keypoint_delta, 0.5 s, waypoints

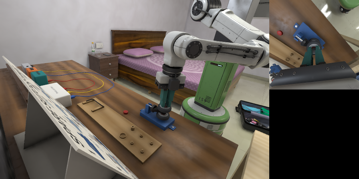R 141 275 461, 0 100 0, 99 0 15, 14. Camera 370, 3 44 90, 100 -7 0

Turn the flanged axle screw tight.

R500499501521501518479500477
